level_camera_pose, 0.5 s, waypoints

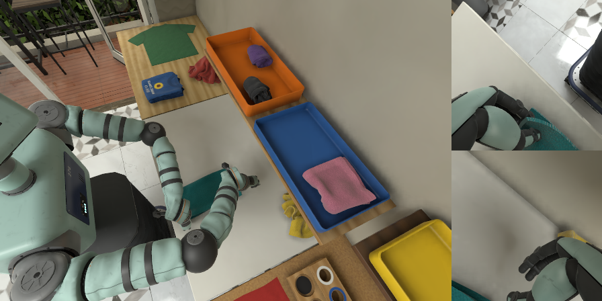R 103 859 330, -9 99 7, 96 7 26, 26, tips 12 20 104, 18 59 105, 3 59 105. L -166 893 207, -23 80 56, -37 -60 71, 0, tips 14 -35 104, 20 -45 105, 4 -44 104. Base. Camera 1696, 1 86 51, 100 -1 0
R526715333491599507596507526026t500500500i500500500m500500500 L459723302477580556463440571000t500500500i500500500m500500500 B500500500

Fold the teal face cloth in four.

Ri500499500 L458722303477580556463440571014t498510501i498493501m500492501
